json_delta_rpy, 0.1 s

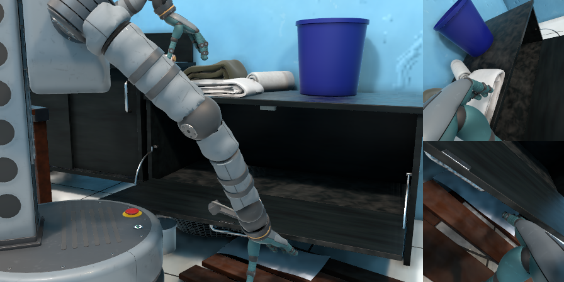R 453 -94 87, -3 -1 -100, 81 59 -3, 96, tips 15 -12 123, 27 141 100, 4 153 102, -18 145 98, -38 124 85. L 394 352 605, 0 0 -100, -100 0 0, 96, tips 15 12 123, 21 -106 124, 4 -106 125, -13 -107 122, -28 -104 102. Camera 27 -960 602, 32 93 -19, 95 -32 0

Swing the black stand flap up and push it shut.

{"right": {"position": {"x": -1.2, "y": -0.7, "z": 6.1}, "index": {"index_x": -0.4, "index_y": 1.2, "index_z": -1.4}}}
